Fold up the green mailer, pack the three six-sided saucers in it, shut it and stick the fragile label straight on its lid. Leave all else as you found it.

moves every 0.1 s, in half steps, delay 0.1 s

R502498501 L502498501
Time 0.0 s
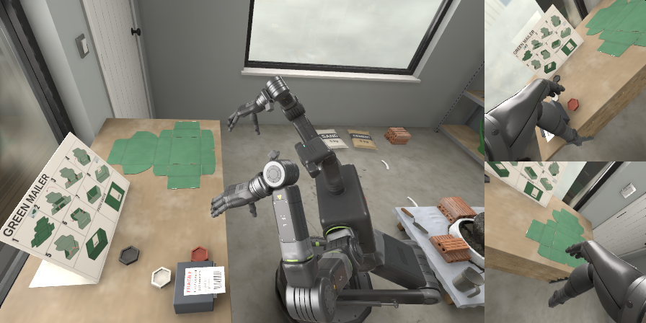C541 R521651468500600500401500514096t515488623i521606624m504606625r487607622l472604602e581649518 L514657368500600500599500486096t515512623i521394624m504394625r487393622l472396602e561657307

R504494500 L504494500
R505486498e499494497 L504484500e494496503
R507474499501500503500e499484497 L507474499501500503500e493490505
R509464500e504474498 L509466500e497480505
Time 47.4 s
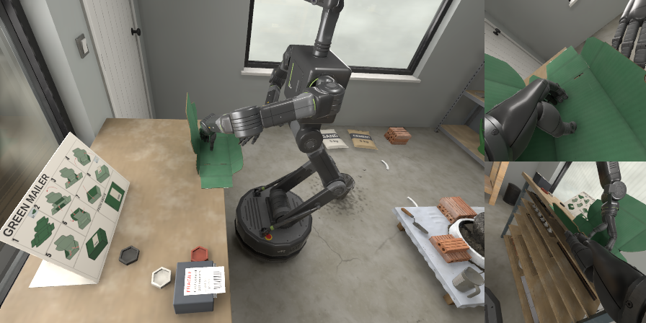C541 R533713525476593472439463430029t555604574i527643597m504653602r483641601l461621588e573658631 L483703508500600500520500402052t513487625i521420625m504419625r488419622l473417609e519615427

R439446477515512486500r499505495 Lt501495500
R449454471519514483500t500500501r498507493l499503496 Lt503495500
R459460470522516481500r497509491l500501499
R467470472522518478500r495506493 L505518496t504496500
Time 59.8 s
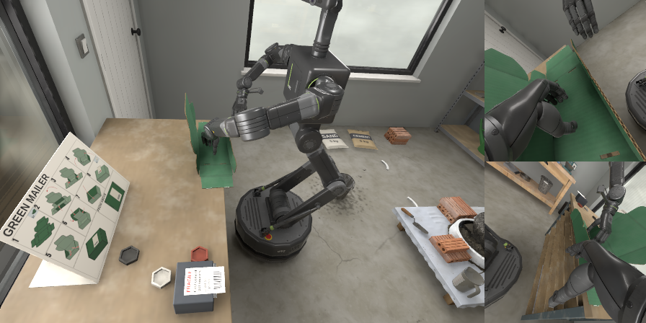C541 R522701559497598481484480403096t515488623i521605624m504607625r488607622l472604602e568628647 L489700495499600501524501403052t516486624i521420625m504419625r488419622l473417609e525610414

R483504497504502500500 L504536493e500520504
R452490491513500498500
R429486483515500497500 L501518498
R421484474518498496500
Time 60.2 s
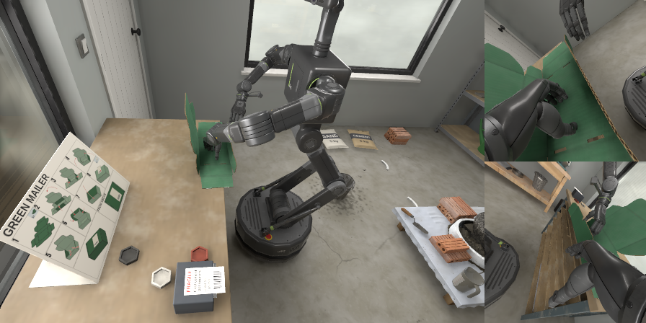C541 R518705559496598482481481404096t515488623i521605624m504607625r488607622l472604602e567632646 L491704491499600500524501403054t516489624i521420625m504420625r488419622l473417609e527611413

R424486464517494498500
R428490457514492499500e429546451 Lt498496501
R434494451511488497500l499501499e428542445
R440496443508484498500l499502499 Lm500500501
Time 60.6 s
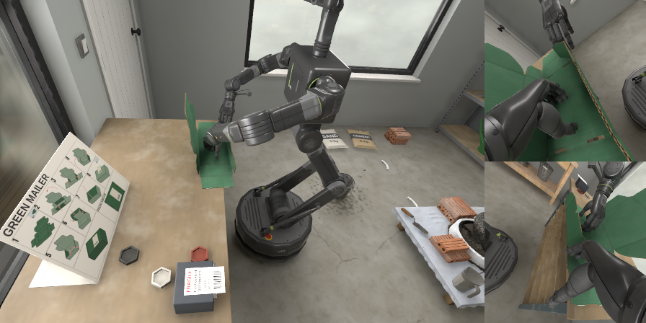C541 R501702552499600494485494401096t515488623i521605624m504606625r488607622l473604603e551645634 L490704491499600500524500403054t516489624i521420625m504420625r488419622l473417609e526611413

R452498434505484498500 Lt497496500
R469498425504482498500m499502499l500502499 Lt497495500
R500500427503482495500i500503499 Li500499501
R529502436506484494500 Lt497494500
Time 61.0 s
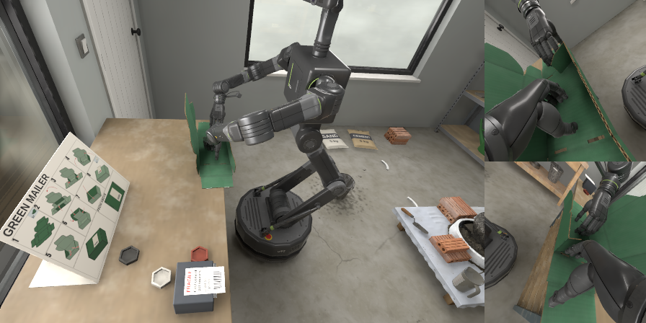C541 R493702539502600498498498400096t515488623i521603625m504606625r488607622l472605602e539652621 L490703491500600500524500403054t516489625i521420625m504420625r488419622l473417609e526611413

R538502457506488494500i501503499 Lt496494500
R521500480i501503499 Lt496494500
Lt496494500
R500500500500500500500
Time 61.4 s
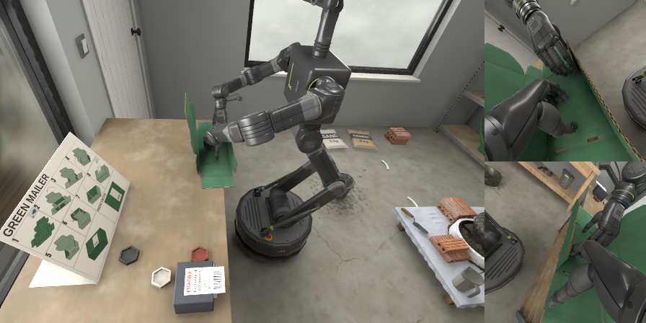C541 R499702531505600501505501400096t515488623i521606624m504607625r488607622l472605602e537653617 L490703491500600501524501403053t516488625i521419626m504419626r488419622l473417609e527611413

Li501500499m500500499
Lt495493499
hold
Ri501500500
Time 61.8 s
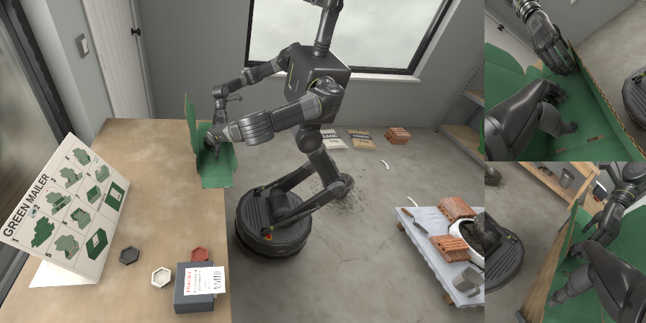C541 R499702531505600501505501400096t515488623i521607624m504607625r488607622l472605602e537653617 L491703491500600500524500403053t516487625i522420625m504420625r488419622l473417609e526610413

Li499500500
Lm500500501
Ri501500500 Lt495493500
Li500501501
Lt494492500
R486498517499504502500
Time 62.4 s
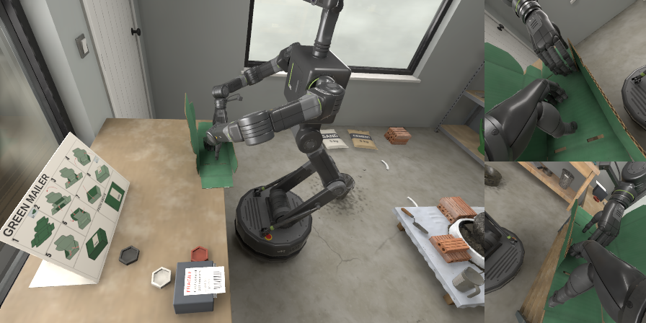C541 R499702531505600501505501400096t515488623i521606624m504607625r488607622l472605602e537653617 L491703491500600500524500403053t516487624i521420625m504420625r488419622l473417609e526611413

R463498550494514506500 Lt494492499
R466498580493522508500i501499501
R497498595494524506500
R503496592495522504500i500499501
